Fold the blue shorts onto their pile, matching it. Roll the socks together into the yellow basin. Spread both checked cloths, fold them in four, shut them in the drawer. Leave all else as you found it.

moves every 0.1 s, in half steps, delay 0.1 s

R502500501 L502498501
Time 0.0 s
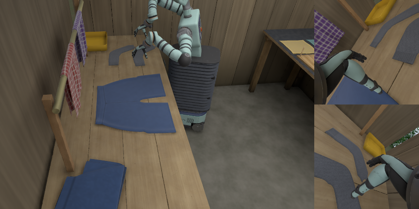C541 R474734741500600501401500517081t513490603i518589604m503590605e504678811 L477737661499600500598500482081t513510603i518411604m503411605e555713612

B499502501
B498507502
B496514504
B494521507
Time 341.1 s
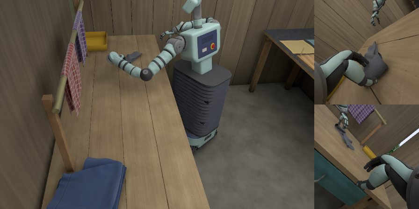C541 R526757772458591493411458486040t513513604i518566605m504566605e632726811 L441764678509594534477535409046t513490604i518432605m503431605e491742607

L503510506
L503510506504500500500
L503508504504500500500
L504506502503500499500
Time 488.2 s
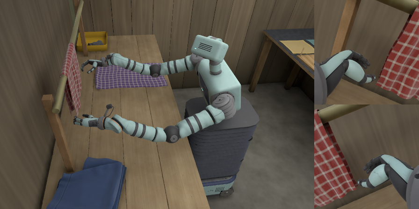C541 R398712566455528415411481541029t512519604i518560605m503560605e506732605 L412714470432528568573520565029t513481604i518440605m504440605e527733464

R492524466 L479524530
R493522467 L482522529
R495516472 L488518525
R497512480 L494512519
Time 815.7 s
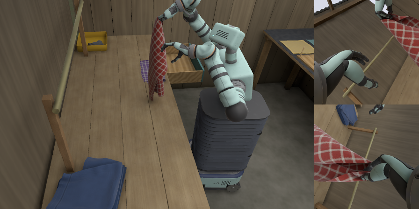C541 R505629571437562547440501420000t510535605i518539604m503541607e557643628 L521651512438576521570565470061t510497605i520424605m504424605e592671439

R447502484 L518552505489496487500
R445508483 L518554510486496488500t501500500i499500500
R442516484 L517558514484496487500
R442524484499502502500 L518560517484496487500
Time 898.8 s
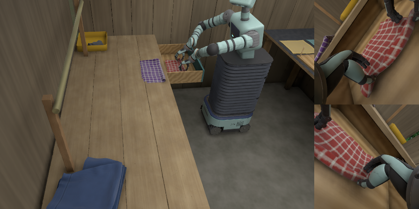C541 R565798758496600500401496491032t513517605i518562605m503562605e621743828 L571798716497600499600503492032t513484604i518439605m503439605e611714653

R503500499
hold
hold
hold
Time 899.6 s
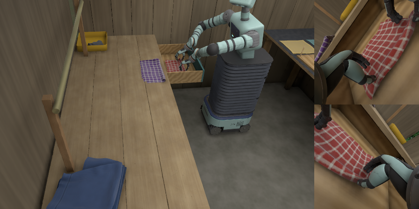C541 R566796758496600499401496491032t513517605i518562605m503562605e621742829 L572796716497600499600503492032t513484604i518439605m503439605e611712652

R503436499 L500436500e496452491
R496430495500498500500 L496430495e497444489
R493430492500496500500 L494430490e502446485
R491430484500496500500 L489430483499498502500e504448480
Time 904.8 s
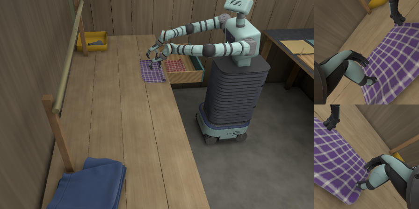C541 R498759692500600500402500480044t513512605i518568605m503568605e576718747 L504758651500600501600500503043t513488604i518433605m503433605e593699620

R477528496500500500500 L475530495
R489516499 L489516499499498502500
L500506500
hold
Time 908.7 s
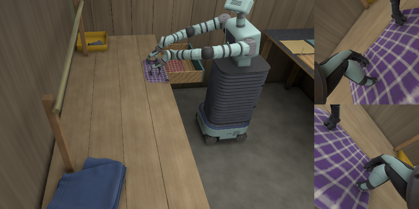C541 R501769692500600500402500480044t513511605i518567606m503568605e578724749 L507769651499600500600501504044t513489604i518432605m503432605e593703619

R520506504t501497499 L521508503
R520506504 L523508504
R520506504e501504519 L523508504499500497500
R520506504 L521508503
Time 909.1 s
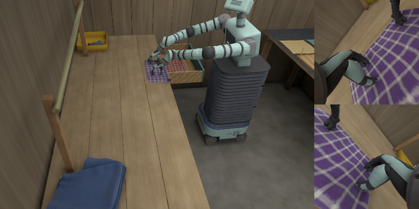C541 R505769693499600500402499480046t513510604i517568606m503568605e578726753 L511769652499600500600501504045t513490604i518432606m503432605e594701616

R521506503t500499500i500499500 L521508503t500502500
R520506504 L523508504
R520506504 L523508504m500502500
R521506503t499500500 L523508504
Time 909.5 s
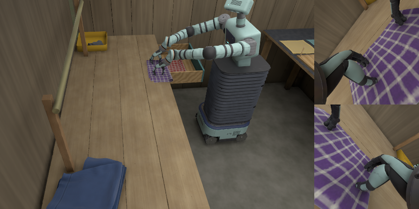C541 R509769694499600500402499480046t513509604i517568606m503568605e579727757 L515769653499600500600501504045t513490604i518432606m503432605e595699613

R520506504 L522508501
R520506504i501499499 L522508501i500501499
R521506503t499501500 L521508503
R520506504t500501501 L521508503t500501500
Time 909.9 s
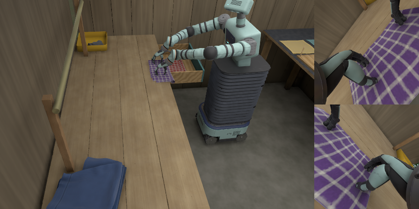C541 R513769694499600500402499480045t513510604i518567605m503568605e580729760 L519769653499600500600501504045t513490604i518433605m503432605e596697610

R514506503t500501501i500499500m501499500
Ri500500501
L504508500i500500501
hold
hold
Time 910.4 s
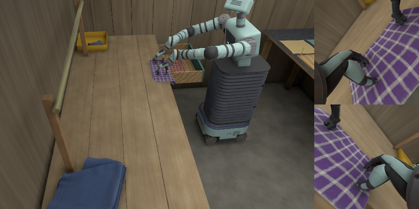C541 R514769694500600500402500480043t513512605i518567605m504568605e580729761 L520769653499600500600501504045t513490604i518433605m503432605e596697609

Rt500498500i499500500 L504494500t500504500i500497500m500498501e499490502
Rm499499501 L504480500t500510500i501490500m500491501e500482500
R502506501 L507468499500500504500t500515500i500485500m500484500e505476491
L513460498500502509500t500516499i500484499m500483499
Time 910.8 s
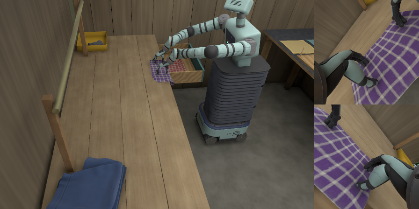C541 R514769694500600500402500480043t512511605i517567605m503567605e580729761 L521765653498600500600502504063t512499605i518423606m503424606e597693608

Ri500501500 L526464498498502515500t500510499
L538470501497502521500
L547478501498504524500
L551486503500504525500
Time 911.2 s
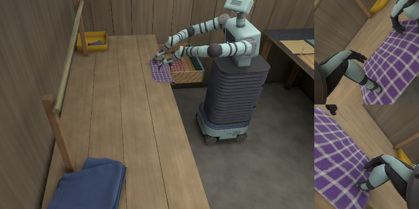C541 R514769694500600500402500480044t512511605i517567605m503567606e580729761 L528758653483599499599517502081t512509604i518413605m503413605e601689600

L550498505500502525500
Rm500499500 L549506506498500524500
Rt501499500 L548514508498500524500
Rt501499499m500500499 L548518508500500525500
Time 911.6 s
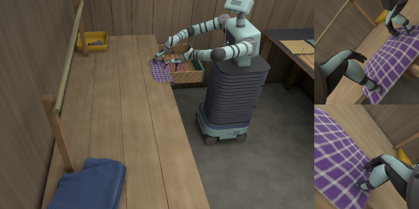C541 R514769694500600500402500480044t512511605i517567605m503567605e580729761 L538758654464593499593536501081t512509604i518413605m503413605e605694594

L547524506500500525500e507544488
L543528505498500524500
Ri500501500 L537530507498500524500
Rm500500501 L533534507500500525500
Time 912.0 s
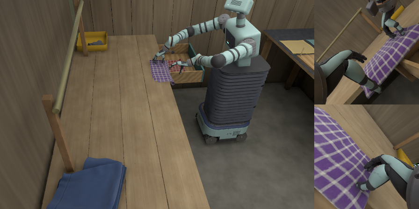C541 R514769694500600500402500480044t513510604i518567605m503568605e580729761 L547763656448585499585553501081t512509604i518413605m503413605e606705592

L528540504499500527500
L524544502499500527500
Rt500500501i501501500 L518540501500500521500e507552508
L512530502499500513500
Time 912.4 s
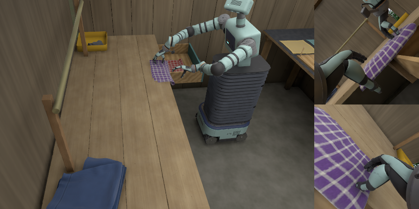C541 R514769694500600500402499480045t513510604i518567605m503568605e580729761 L552771656433574499574567501081t512509604i518413605m503413605e608719592

L505516503499500506500
Ri500502500 L502508501
hold
hold
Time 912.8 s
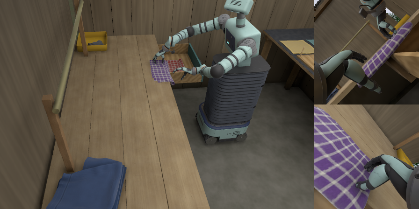C541 R514769694500600500402500480044t513511605i518568605m503568605e580729761 L552774656431572499572569501081t512509604i518413605m503413605e609721593

Ri500501500
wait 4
Rt499500500 L493504501500500504500t500502499i500498499m500498500
L487506499500500509500
Ri499500500 L479510497500500512500i500498500
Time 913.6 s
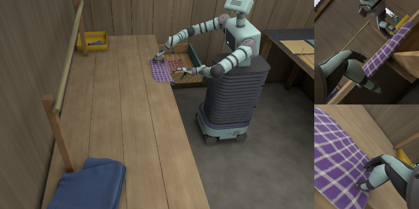C541 R514769694500600500402500480044t513511605i518568605m503568605e580729761 L551774656428570499570572501081t512510603i518412604m503411605e608722594

L472510496499500513500t500501500e506524506
L469506494500500512500
L469504494501500507500
L468500496499500506500
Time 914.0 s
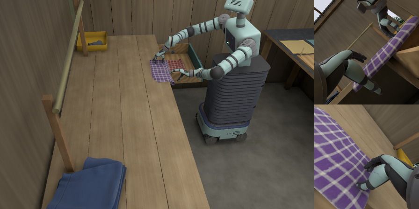C541 R514769694500600500402500480044t512511605i517568605m503568605e580729761 L544776655423564499564577501081t512511603i518410604m503411605e609726595

L468500496500500504500
L466500495501500503500
L466500495501500503500
Ri501500500 L468500496500500504500e499508506
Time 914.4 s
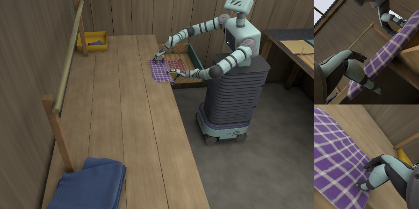C541 R514769694500600500402500480044t512511605i517568605m503568605e580729761 L536776654421562499562579501081t512511603i518411604m503411605e607725598

Rt500500499 L468500496
Rm501499501 L475500495499500502500
Ri500500501 L481500497
L491500500
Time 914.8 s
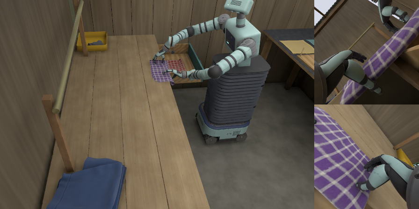C541 R514769694500600500402500480044t513511604i518568605m504567605e580729761 L530776653420560499560580500081t512511603i518411604m503411605e607726599

Rm500500501
Rt500501501
hold
Ri500501499 Lt500497501i500506501m500503500
L503498499t500492501i500511501m500509500
L506494501t500488501i500514501m500513500
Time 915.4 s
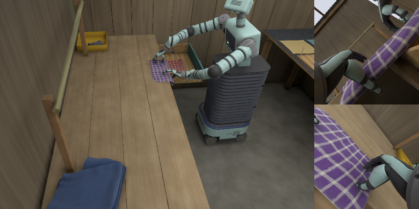C541 R514769694499600500402499480044t513511605i518568605m504567606e580729761 L530776654420560499560580500081t512509604i518415605m503413605e607726599

L506492501t500488500i500512500m500512500
Rm499500500 L506492501t500488500i500512500m500512500
L506492501t500489500i500504500m500507500
Ri500499500 L507494499t500494500i500504500m500505500
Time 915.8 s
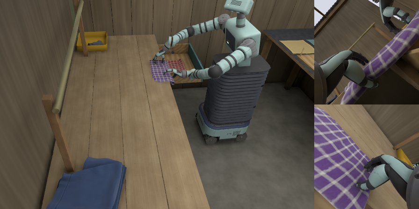C541 R514769694499600500402499480044t513511605i518568605m503567605e580729761 L531774654420560499560580501052t512494604i518431605m503428605e607725598

L508494502t500499500i500501500m500501500
L508492502t501491499i500507499m500503499
L506492501t500498500i500501500m500502500
L506492501t500493500i500505500m500503500
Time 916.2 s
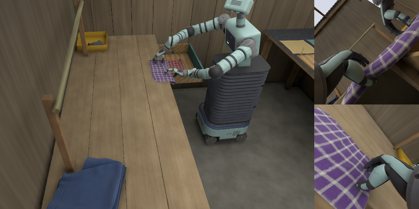C541 R514769694500600500402500480044t513511605i518568605m503568605e580729761 L533772654420560499560580500041t513487604i518435605m503432605e607725597

Ri500500501 L506492501t500502500i500498500m500501500
L506492501t500502500
Rt500500499 L506492501
Rm500501500 L508492502
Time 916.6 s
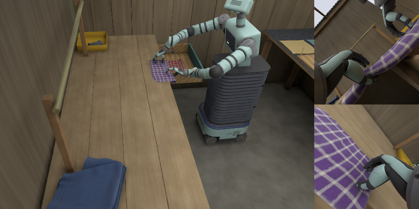C541 R514769694500600500402500480044t513511605i518568606m503568605e580729761 L534770654420560499560580501041t513487604i518434605m503433605e608724596

L506494501
L507494499
Ri500500499
hold
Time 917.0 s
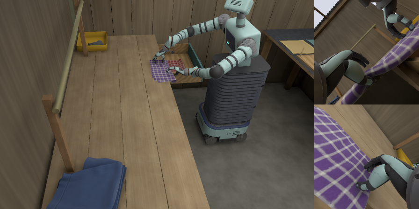C541 R514769694499600500402499480044t513511604i518568606m503568605e580729761 L535769654420560499560580500042t513488604i518433605m503433605e608724595

Rt501500501
hold
hold
Rm501500501 L496498500
L489496499e493490505
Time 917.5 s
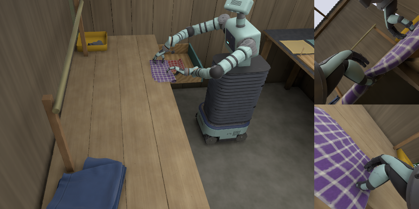C541 R514769694500600500402500480044t513511605i518568605m503568605e580729761 L535769654420560499560580501042t513488604i518433605m503433605e608724595

L487494499e492488507
L487492499e495490504
L488494498e495494504
Ri499499501m499500500 L489496499
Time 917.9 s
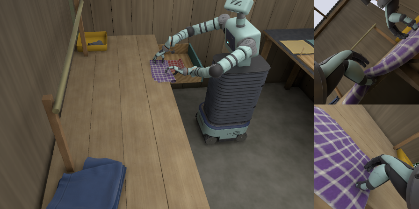C541 R514769694500600500402500480044t513511605i518568605m504568605e580729761 L532768653420560499560580500042t513488604i518433605m503433605e607721596

hold
Rt499500500 L497498501
L500498500
hold
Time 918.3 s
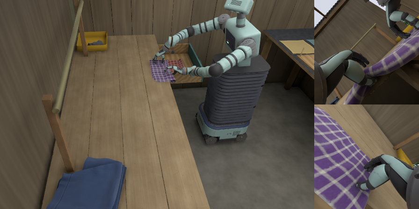C541 R514769694500600500402500480044t513511605i517567606m503568605e580729761 L531767653420560499560580500042t513488604i518433605m503433605e607721596

hold
Lt500497500i500502500m500502500
Lt500495500i500505500m500504500
Ri501500500m500501501 L502500501t500495500
Rt501500500 Lt500495500i500504500m500504500
Rm501500501 Lt500496500i500504500m500504500
